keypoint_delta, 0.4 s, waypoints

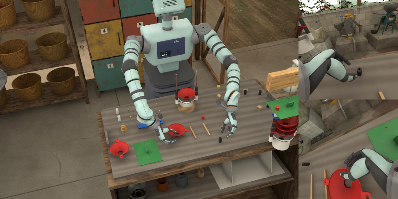R 36 1242 1253, 88 41 26, -12 71 -70, 24, tips 13 21 104, 20 58 105, 6 57 105. L 306 1238 1246, -52 81 -28, -48 0 88, 18, tips 12 -18 105, 13 -61 105, 5 -36 62. Base. Camera 1306, -5 62 79, 100 8 0

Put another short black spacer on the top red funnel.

R501508506498502500500496506t500500500m500500500 L500501499502500496498500504t500499500i500500500m500500500 B500500500
